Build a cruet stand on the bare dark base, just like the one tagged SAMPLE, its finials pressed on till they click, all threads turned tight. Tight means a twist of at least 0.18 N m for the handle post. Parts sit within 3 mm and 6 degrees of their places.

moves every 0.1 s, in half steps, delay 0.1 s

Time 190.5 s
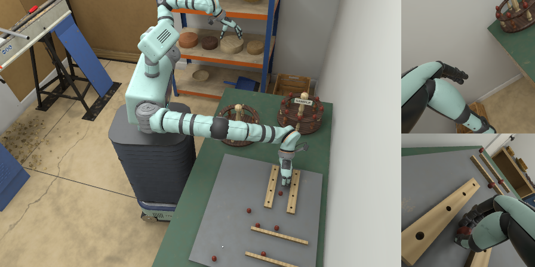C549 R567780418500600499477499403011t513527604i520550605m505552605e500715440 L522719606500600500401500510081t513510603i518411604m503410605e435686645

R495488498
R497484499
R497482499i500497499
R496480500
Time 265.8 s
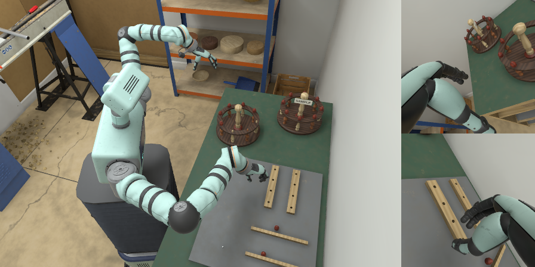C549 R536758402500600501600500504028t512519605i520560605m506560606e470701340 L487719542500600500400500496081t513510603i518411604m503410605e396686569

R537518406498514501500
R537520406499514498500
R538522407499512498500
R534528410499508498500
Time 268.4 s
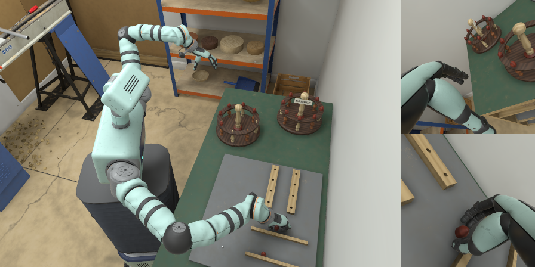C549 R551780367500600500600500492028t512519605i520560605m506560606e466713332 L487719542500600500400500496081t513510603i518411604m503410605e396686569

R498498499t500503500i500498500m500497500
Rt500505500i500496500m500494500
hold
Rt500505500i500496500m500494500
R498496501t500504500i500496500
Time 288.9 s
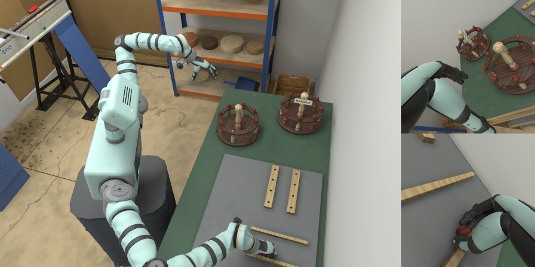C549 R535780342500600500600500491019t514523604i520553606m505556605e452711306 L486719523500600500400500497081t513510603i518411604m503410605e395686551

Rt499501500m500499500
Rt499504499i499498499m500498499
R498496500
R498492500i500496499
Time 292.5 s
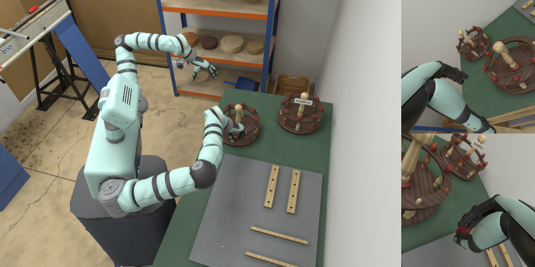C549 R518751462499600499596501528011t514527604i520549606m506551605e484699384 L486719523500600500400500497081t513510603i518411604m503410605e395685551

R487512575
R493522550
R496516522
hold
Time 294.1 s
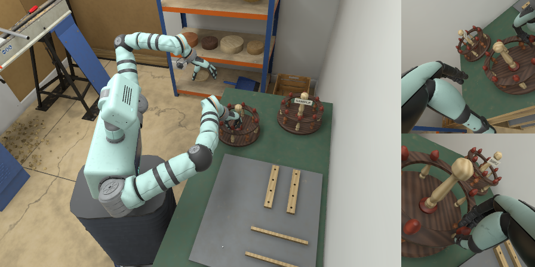C549 R516755477500600500596500529012t513526604i520549605m505552605e482703395 L486719523500600500400500497081t513510603i518411604m503410605e395685551

R498508498t501504499
R498508498t501505499m500498499
R498508498
R498508498i499497499
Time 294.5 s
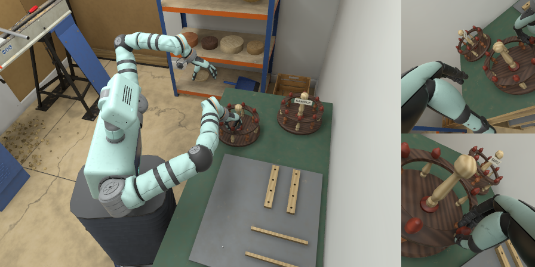C549 R516757477500600500596500529011t513526604i520549605m506552605e482704395 L486719523500600500400500497081t513510603i518411604m503410605e395685551

R498506498
R498504498
R498502498
hold
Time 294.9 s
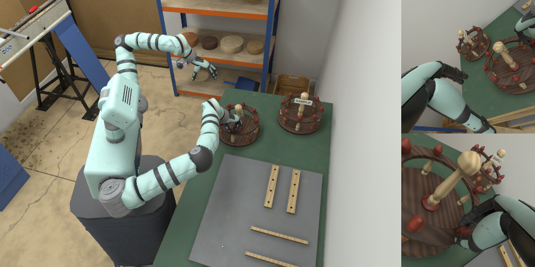C549 R516759477500600500596500529011t514526604i520549605m506552604e482705396 L486719523500600500400500497081t513510603i518411604m503410605e395685551

hold
Rt500502500i500498500m500499500
R498496498t499500500i500500501m500499500
R496494498t500499500i500501500m500501500
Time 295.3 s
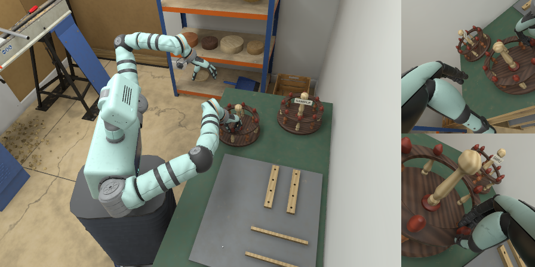C549 R516759477500600500596500529012t513526604i520549606m506552605e482705396 L486719523500600500400500497081t513510603i518411604m503410605e395685551

R496492496t500499500i500502500m500502500
R498484496t500498500i500503499m500503500
R496476496t500497500i500503500m500503500
R491476491t500495500i500509500m500506500
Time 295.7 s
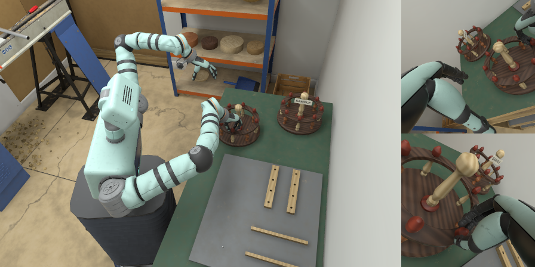C549 R516757476500600500596500529017t513524604i520551605m506554605e482704395 L486719523500600500400500497081t513510603i518411604m503410605e395685551

R483478485
R479480483t500497500
R481484483m500502501
R489496489
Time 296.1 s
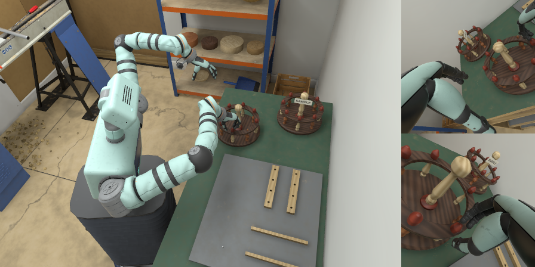C549 R513753474501600501596499529027t513520604i520559606m506559605e482701392 L486719523500600500400500497081t513510603i518411604m503410605e395685551

R496508496
R498516498
R496520498i500501500
R496524498498500502500
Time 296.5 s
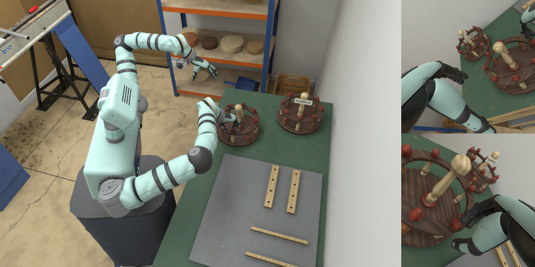C549 R512754473501600501596498529027t513520604i520558605m506560605e482701391 L486719523500600500400500497081t513510603i518411604m503410605e395685551

R498526498
R500522498i500503501
R500516498
R498498498i500504502
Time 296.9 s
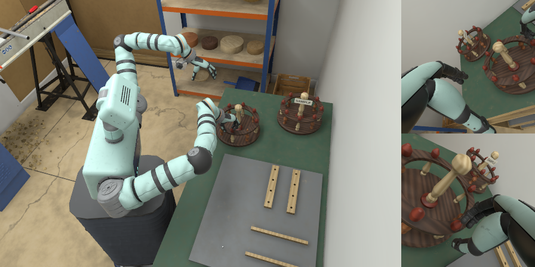C549 R512754473502600501596498529027t513519604i520558604m506560605e482701391 L486719523500600500400500497081t513510603i518411604m503410605e396686551

R496480498
R496478498
Ri500499500
R496492496
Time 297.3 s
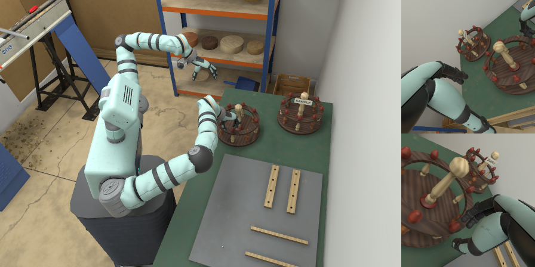C549 R512752473500600500596500529029t513519604i520561606m506560605e482699391 L487719523500600500400500497081t513510603i518411604m503410605e395685551

hold
R498494496i500499500
R501482490500502500500
R506470476500504500500
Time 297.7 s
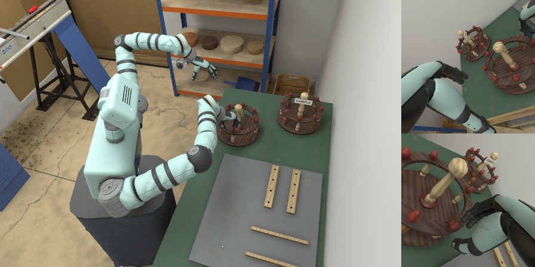C549 R512750472500600500596500529028t513519604i520560606m506560605e482698391 L486719523500600500400500497081t513510603i518411604m503410605e395685551

R516470447500508500500
R528480420500514500500
R533492404500516500500
R535498398500516500500
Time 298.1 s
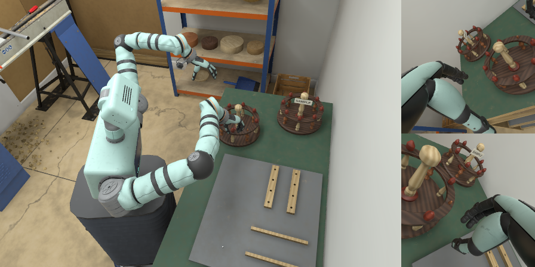C549 R518746457501600500598499520028t513519604i520560606m506560605e483695378 L486719523500600500400500497081t513510603i518411604m503410605e395685551

R535502398500516500500
R535506398498514502500
R533508398498516502500
R533510398500516500500
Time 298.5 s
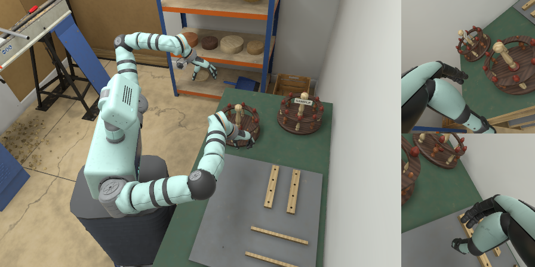C549 R526748436500600500600500509028t513519604i520560606m506560605e483695360 L486719523500600500400500497081t513510603i518411604m503410605e395685551

R535510398500516500500
R535510400498516500500
R535510400498516500500e484506441
R533512400500514500500
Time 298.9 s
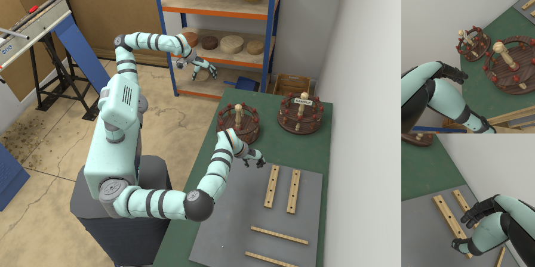C549 R534751414500600500600500497028t513519604i520560606m506560605e480697345 L486719523500600500400500497081t513510603i518411604m503410605e395686551

R533512400500514500500
R533510398498516500500
R533510398498516500500
R533512400500516500500
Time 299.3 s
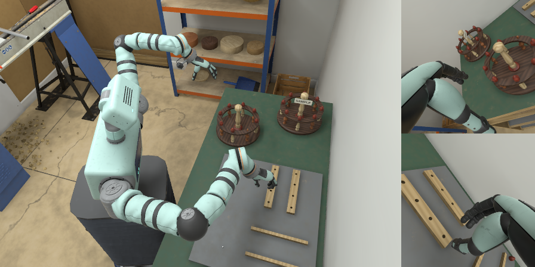C549 R542754392500600500599500486028t513519604i520560606m506560605e476701333 L486719523500600500400500497081t513510603i518411604m503410605e395686551

R535510400500516500500
R535510402500516500500
R533512400500516500500
R533512400498514498500
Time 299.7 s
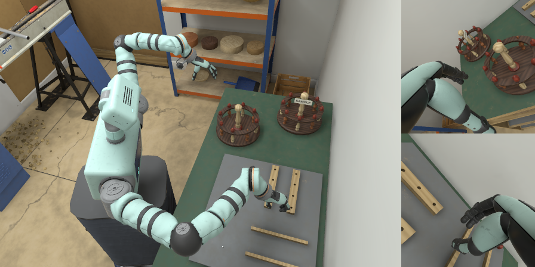C549 R550757370499600500597501474028t513519604i520560606m506560605e472704325 L486719523500600500400500497081t513510603i518411604m503410605e395686551

R533510402498514498500
R533512402500516500500e495512490
R535514400500516500500e500512496
R535514402498516498500
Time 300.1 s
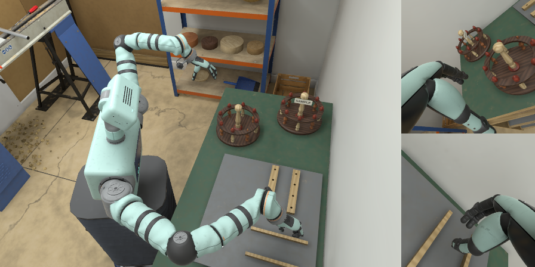C549 R558760348499600500593501463028t513519604i520560606m506560605e470707322 L486719523500600500400500497081t513510603i518411604m503410605e395686551

R533518404498516498500
R533520404500514498500
R533524406500510498500
R530528412
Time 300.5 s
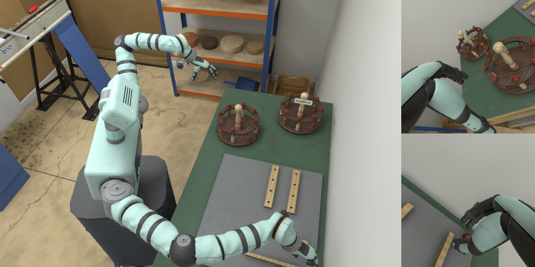C549 R566765327500600501589501454028t513519604i520560606m506560605e472713323 L486719523500600500400500497081t513510603i518411604m503410605e395686551

R521532433
R513534457
R505520480
R500504496
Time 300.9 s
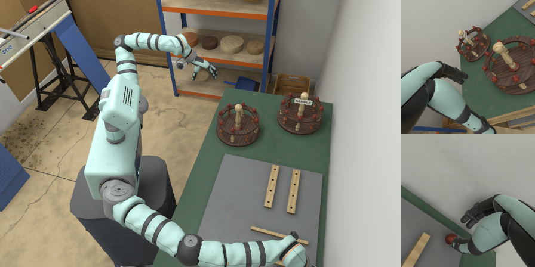C549 R570772316500600500589500454027t513519604i520560606m506558605e474719326 L486719523500600500400500497081t513510603i518411604m503410605e395686551

hold
hold
R496514500
R494530500500502502500m499503500
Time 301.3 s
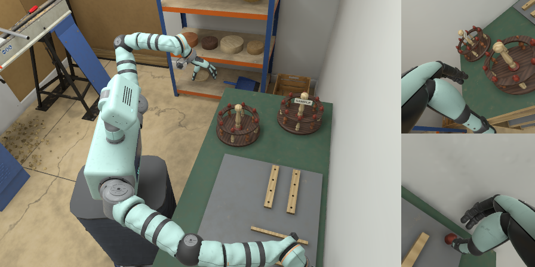C549 R569773316501600500589499453027t513519604i520560606m506559605e474720325 L486719523500600500400500497081t513510603i518411604m503410605e395686551

R494536500
R496532502m500501500
R496518502
R496504500
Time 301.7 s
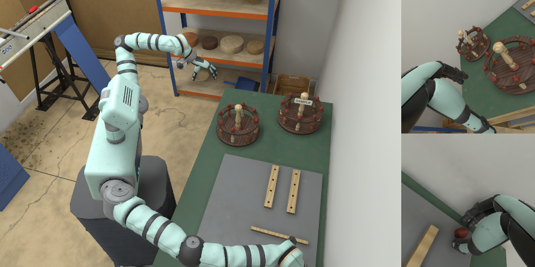C549 R569780316500600500588500453028t513519604i520560606m505560605e475723326 L486719523500600500400500497081t513510603i518411604m503410605e395686551

hold
Rt500503500i500496500m500497500
Rt500505500i500494500m500495500
Ri500494500m500495500
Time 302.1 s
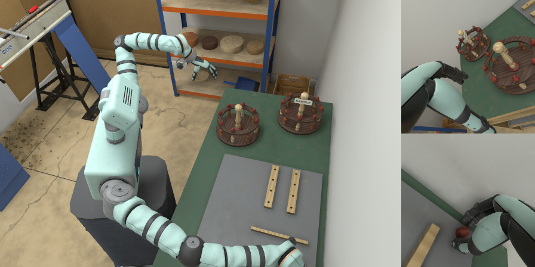C549 R569780316500600500588500453024t513521604i520557606m505558605e475723326 L486719523500600500400500497081t513510603i518411604m503410605e395686551

Rt500504500i500494500m500495500
Rt500504500m500495500
Rt500501499i500498499m500499499
Rt500506499i500496499m500497499
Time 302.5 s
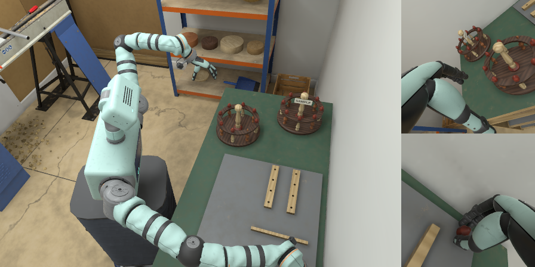C549 R569780316500600500588500453014t513525605i520552606m505553605e475723326 L486719523500600500400500497081t513510603i518411604m503410605e395686551

Rt500501500i500498500m500499500
Rt500504499i500497499m500497499
Rt500506499i499496499m500496499
Rt501507498
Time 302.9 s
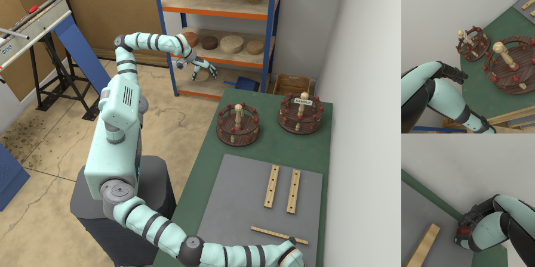C549 R569780316500600500588500453012t513527604i520550605m506552605e475723326 L486719523500600500400500497081t513510603i518411604m503410605e395686551

R498492502
R498488502t501507498i499496499m500496499
R496484500
R496482500
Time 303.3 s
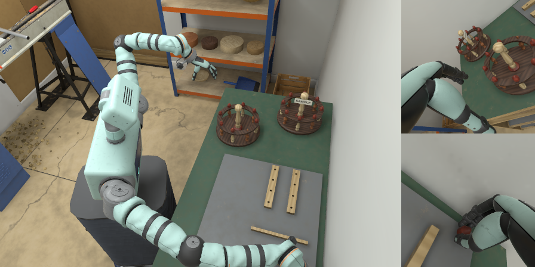C549 R569779316500600500588500453011t513527604i520549605m506552605e475723326 L486719523500600500400500497081t513510603i518411604m503410605e395686551

R496478500
R498478500t500505499i500497499m499497499
R498486502t500504499m499498499
Rt500503499i500498499
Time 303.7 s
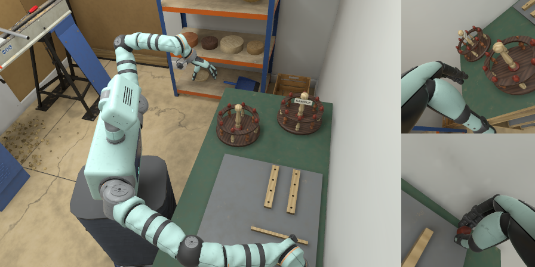C549 R569775316500600500588500453011t513527604i520549605m505551605e474721325 L486719523500600500400500497081t513510603i518411604m503410605e395686551

R496496500t500502499
Ri500499500m500499500
Rt500506499i500498500m500498499
Rt501508498i499497499m500497499
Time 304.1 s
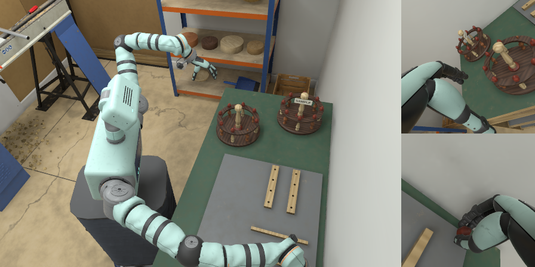C549 R569775316500600500588500453012t513526604i520549606m505552605e474721325 L486719523500600500400500497081t513510603i518411604m503410605e395686551

Rt501508498m500496498
R496498502i499496499
Rt500506499i500497499
hold
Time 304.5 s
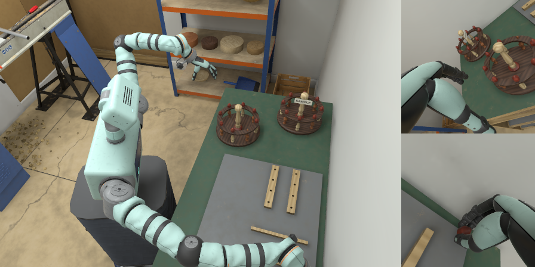C549 R569775316500600500588500453011t513527604i520549605m505551605e474721325 L486719523500600500400500497081t513510603i518411604m503410605e395686551

Rm500497499
Rt500505499
R496488506500498500500t500503499i499499500m500498500
R493476518500494500500t500502499m500499500e498482498
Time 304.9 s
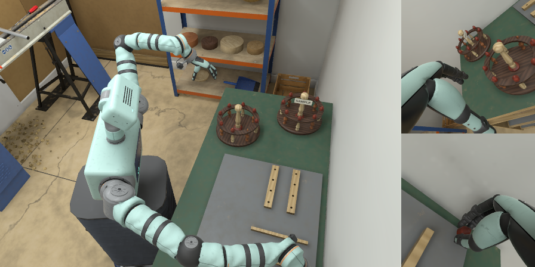C549 R569775317499600500588500453011t513526605i520549605m505551605e474720325 L486719523500600500400500497081t513510603i518411604m503410605e395686551

R489466539500492500500
R483460567500490500500
R478462589500486498500t500502500
R475468603500484500500
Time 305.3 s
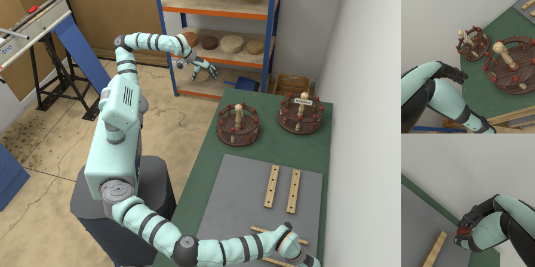C549 R566768330500600499592499461012t513526604i520549606m505551605e472714322 L486719523500600500400500497081t513510603i518411604m503410605e395686551

R473474606502484500500
R474476609502482500500e509478515
R474478611502482502500t501502499
R474480611500484502500
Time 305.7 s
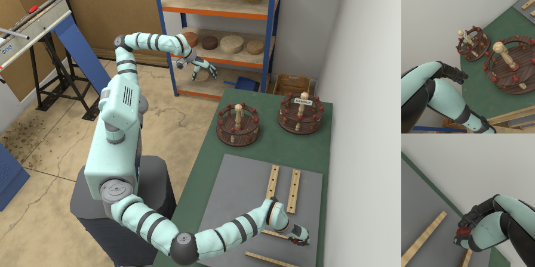C549 R561763354500600500596500473012t513526605i520549606m505551605e472709324 L486719523500600500400500497081t513510603i518411604m503410605e395686551

R472482608500484500500i500499500
R472484608502484500500t500502500
R475484609502484500500t500505499m500498499
R475482609500482500500i500498499
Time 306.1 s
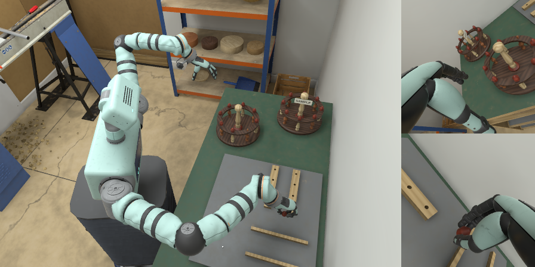C549 R555760378501600500599499484012t513526605i520549606m505551605e476707331 L486719523500600500400500497081t513510603i518411604m503410605e395686551

R475482607500482500500t500504499e525488550
R475484607502484502500t500503499e524486556
R473484606502484502500t500502500i500499500
R473482606502484500500m500499500
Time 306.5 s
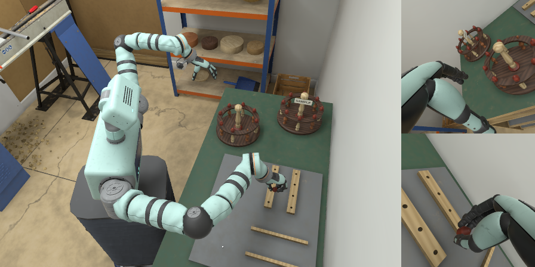C549 R550757402500600500600500497012t513526604i520549605m505551605e481704342 L486719523500600500400500497081t513510603i518411604m503410605e395686551

R475484607500484498500
R475484607500484500500
R473484606502484500500
R475482605502484498500
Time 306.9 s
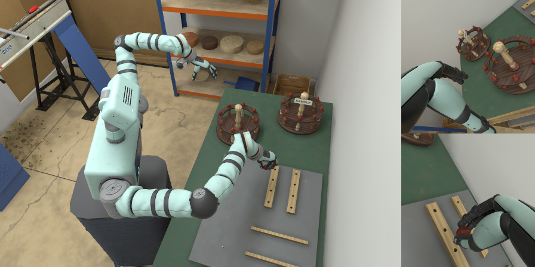C549 R544754426500600499600500509012t513526605i520549606m505552606e485703358 L486719523500600500400500497081t513510603i518411604m503410605e395686551

R475484607502482498500t500502499
R473486606500482500500
R473488606500484500500
R475488607502484498500e492500590
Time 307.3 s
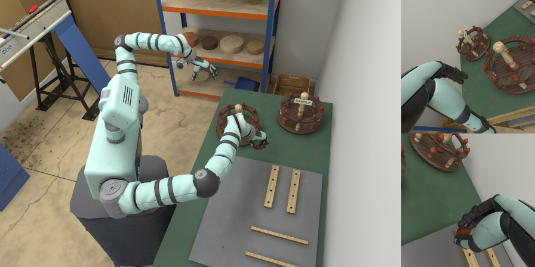C549 R539751450500600499598500522012t513526604i520549606m505551606e486703376 L486719523500600500400500497081t513510603i518411604m503410605e395686551

R475494605502486498500e486506591
R473498602502490498500
R476508589502494498500
R483520567t500501500
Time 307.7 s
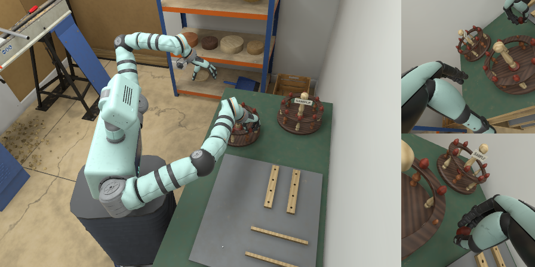C549 R534752472500600500596500530012t513526604i520549606m505551606e482706396 L486719523500600500400500497081t513510603i518411604m503410605e395685551

R489518537
R495508512
hold
hold
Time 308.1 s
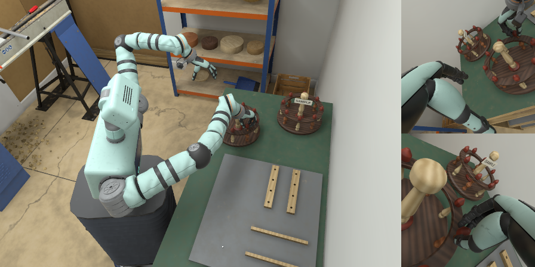C549 R533755478500600500595500530013t513525605i520549606m505551606e480708401 L486719523500600500400500497081t513510603i518411604m503410605e395686551

hold
hold
hold
R498496496
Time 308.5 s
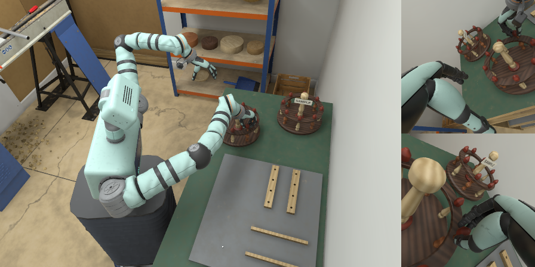C549 R533755478501600500595499530013t513525605i520549606m505551606e480708401 L486719523500600500400500497081t513510603i518411604m503410605e395686551

hold
hold
hold
R498502496
R498508494
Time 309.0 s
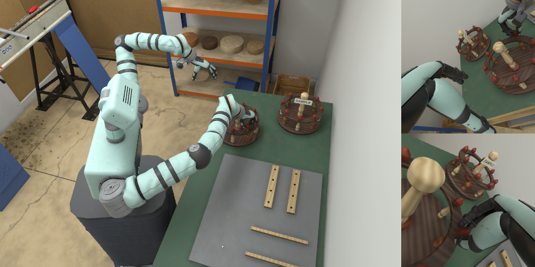C549 R533755478501600500595499530013t513525605i520549606m505551606e480708401 L486719523500600500400500497081t513510603i518411604m503410605e395686551

R498510496
R498510498
R496508498
R496506496
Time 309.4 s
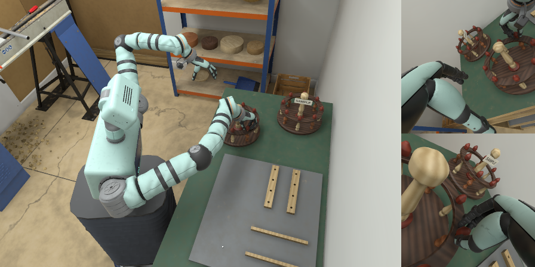C549 R533758477501600500595499530013t513525605i520549606m505551606e481710401 L486719523500600500400500497081t513510603i518411604m503410605e395686551

R498504496
R498502498
R496500498
hold
